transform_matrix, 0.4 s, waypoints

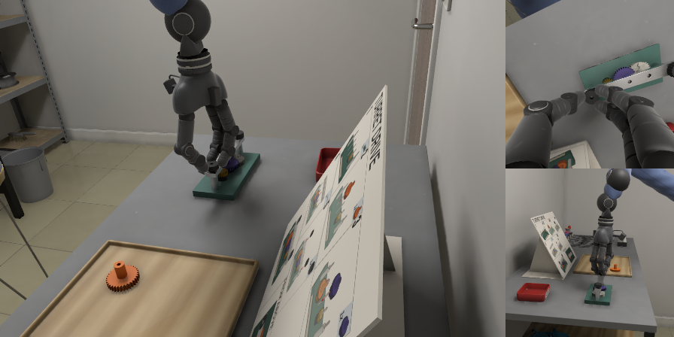R 707 -62 905, 1 -1 -100, 68 73 0, 15, tips 0 -19 176, 15 18 178, -15 19 178. Base. Camera 796 -805 1282, -1 88 -48, 100 -4 -8
matrix: -0.732 0.682 0.006 0.707 0.682 0.732 -0.007 -0.062 -0.009 -0.001 -1.000 0.905; gripper: 0.015; thumb: 0.000 -0.019 0.176; index: 0.015 0.018 0.178; middle: -0.015 0.019 0.178
base: 0.000 0.000 0.000

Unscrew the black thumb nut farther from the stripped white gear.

matrix: -0.998 -0.070 0.005 0.708 -0.070 0.998 -0.005 -0.062 -0.004 -0.005 -1.000 0.904; gripper: 0.000; thumb: 0.000 -0.005 0.171; index: 0.015 0.007 0.174; middle: -0.015 0.009 0.174
